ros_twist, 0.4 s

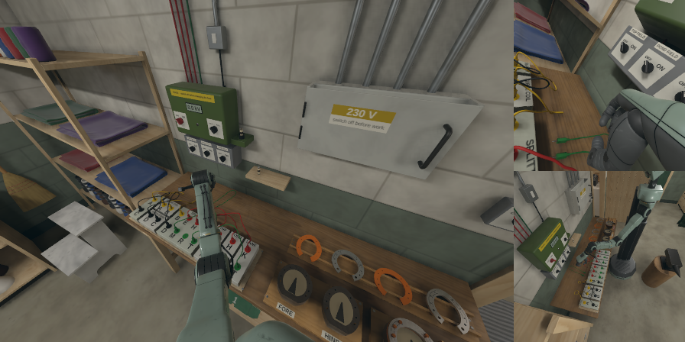R 623 -541 168, 6 -9 -99, 63 -77 11, 11, tips 23 35 128, 24 78 130, 8 52 90, -13 49 80. Base. Head -62 38. Camera 71 -77 839, 37 -70 -62, -88 -47 0

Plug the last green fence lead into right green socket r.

twist: {linear: {x: 0.003, y: -0.003, z: -0.124}, angular: {x: 0.00, y: 0.00, z: 0.00}}
gripper: {position: 0.011}
thumb: {thumb_x: 0.000, thumb_y: 0.000, thumb_z: 0.000}
index: {index_x: 0.000, index_y: 0.000, index_z: 0.000}
middle: {middle_x: 0.000, middle_y: 0.000, middle_z: 0.000}
ring: {ring_x: 0.000, ring_y: 0.000, ring_z: 0.000}
cmd_vel: {linear: {x: 0.000, y: 0.000}, angular: {z: 0.000}}
head: {pan: 0.00, tilt: 0.00}
